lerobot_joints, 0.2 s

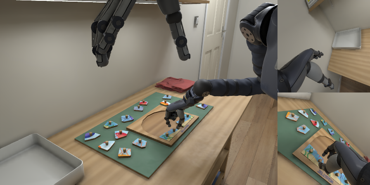R joints -37 22 9 133 -4 -69 48, 302 -359 53, 0 0 -100, 82 -58 0, 12, tips 15 28 124, 15 66 125, 6 44 73, -10 41 64, -21 39 58. L joints 106 42 -74 113 76 -97 68, 507 138 483, 0 0 -100, -100 0 0, 96, tips 15 12 123, 21 -106 124, 4 -106 125, -13 -107 122, -28 -104 102. Torso joints 754. Base. Camera 549 435 543, -10 -92 -37, -99 12 -1
{"right_j1.pos": -37.4, "right_j2.pos": 21.5, "right_j3.pos": 8.5, "right_j4.pos": 132.6, "right_j5.pos": -4.3, "right_j6.pos": -69.0, "right_j7.pos": 47.6, "right_grip.pos": 13, "right_thumb_x.pos": 14.7, "right_thumb_y.pos": 27.7, "right_thumb_z.pos": 124.2, "right_index_x.pos": 15.2, "right_index_y.pos": 66.5, "right_index_z.pos": 125.4, "right_middle_x.pos": 6.0, "right_middle_y.pos": 43.5, "right_middle_z.pos": 73.3, "right_ring_x.pos": -9.6, "right_ring_y.pos": 41.5, "right_ring_z.pos": 64.0, "right_little_x.pos": -20.9, "right_little_y.pos": 38.6, "right_little_z.pos": 58.1, "left_j1.pos": 106.1, "left_j2.pos": 42.0, "left_j3.pos": -74.2, "left_j4.pos": 113.0, "left_j5.pos": 76.3, "left_j6.pos": -97.3, "left_j7.pos": 68.1, "left_grip.pos": 100, "left_thumb_x.pos": 15.1, "left_thumb_y.pos": 12.0, "left_thumb_z.pos": 123.1, "left_index_x.pos": 21.1, "left_index_y.pos": -105.7, "left_index_z.pos": 124.2, "left_middle_x.pos": 4.0, "left_middle_y.pos": -106.2, "left_middle_z.pos": 125.3, "left_ring_x.pos": -12.5, "left_ring_y.pos": -106.9, "left_ring_z.pos": 121.6, "left_little_x.pos": -28.1, "left_little_y.pos": -104.4, "left_little_z.pos": 102.2, "t1.pos": 753.5, "forward.pos": 0.0, "left.pos": 0.0, "turn_left.pos": 0.0}

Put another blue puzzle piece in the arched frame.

{"right_j1.pos": -32.2, "right_j2.pos": 22.3, "right_j3.pos": 8.7, "right_j4.pos": 132.9, "right_j5.pos": -3.5, "right_j6.pos": -75.3, "right_j7.pos": 48.5, "right_grip.pos": 13, "right_thumb_x.pos": 14.8, "right_thumb_y.pos": 27.6, "right_thumb_z.pos": 124.3, "right_index_x.pos": 15.1, "right_index_y.pos": 66.7, "right_index_z.pos": 125.4, "right_middle_x.pos": 5.7, "right_middle_y.pos": 43.7, "right_middle_z.pos": 73.7, "right_ring_x.pos": -9.7, "right_ring_y.pos": 41.0, "right_ring_z.pos": 65.0, "right_little_x.pos": -20.8, "right_little_y.pos": 38.6, "right_little_z.pos": 58.5, "left_j1.pos": 106.1, "left_j2.pos": 41.9, "left_j3.pos": -74.2, "left_j4.pos": 112.8, "left_j5.pos": 76.3, "left_j6.pos": -97.3, "left_j7.pos": 68.0, "left_grip.pos": 100, "left_thumb_x.pos": 15.1, "left_thumb_y.pos": 12.0, "left_thumb_z.pos": 123.1, "left_index_x.pos": 21.1, "left_index_y.pos": -105.7, "left_index_z.pos": 124.2, "left_middle_x.pos": 4.0, "left_middle_y.pos": -106.2, "left_middle_z.pos": 125.3, "left_ring_x.pos": -12.5, "left_ring_y.pos": -106.9, "left_ring_z.pos": 121.6, "left_little_x.pos": -28.1, "left_little_y.pos": -104.4, "left_little_z.pos": 102.2, "t1.pos": 753.0, "forward.pos": 0.2, "left.pos": 0.0, "turn_left.pos": 0.0}
